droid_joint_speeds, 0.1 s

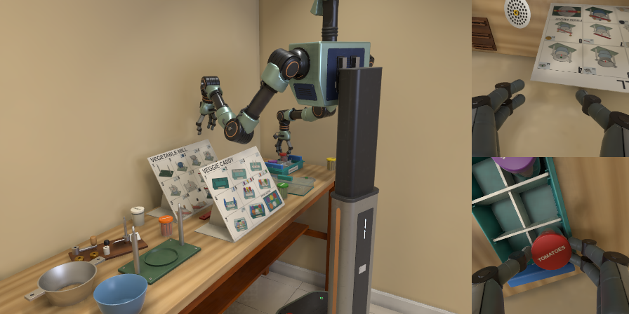R joints 37 3 46 2 -82 -3, 601 -266 947, 1 0 -100, 100 2 1, 45, tips 0 -31 145, 12 31 146, -12 31 146. L joints 21 23 111 25 -112 -59, 538 324 1186, 31 -2 -95, -35 93 -13, 71, tips 0 44 145, 12 -44 147, -12 -44 147. Torso joints 942. Base. Camera -1009 1258 1520, 78 -57 -26, -59 -81 -3

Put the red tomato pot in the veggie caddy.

[0.07, -0.01, -0.23, -0.01, 0.16, 0.00, 0.75, 0.000, 0.000, 0.000, 0.000, 0.000, 0.000, 0.000, 0.000, 0.000, 0.00, 0.00, 0.00, 0.00, 0.00, 0.00, 0.43, 0.000, 0.000, 0.000, 0.000, 0.000, 0.000, 0.000, 0.000, 0.000, 0.000, 0.000, 0.000, 0.00]
